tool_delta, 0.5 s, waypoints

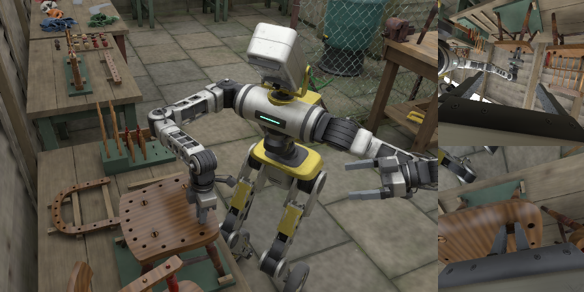R -31 805 751, -3 100 -2, 38 0 -92, 17. L 370 615 715, -92 34 20, -21 0 -98, 110. Base. Camera 1089, 2 58 81, 100 -3 0

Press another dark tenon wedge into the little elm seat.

R502500519500500500483 L500500500
